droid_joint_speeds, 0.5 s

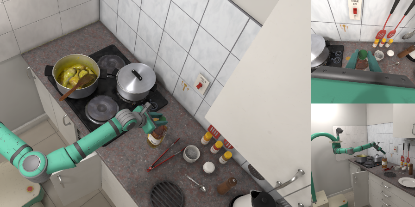R joints 84 94 -81 80 85 -48 9, 733 -528 1179, 78 -14 -61, -18 -98 1, 35. Camera 114 -887 2394, 45 31 -84, 74 -65 16

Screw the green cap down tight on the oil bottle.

[-0.01, 0.03, 0.04, -0.02, 0.02, -0.04, 0.00, 0.45]
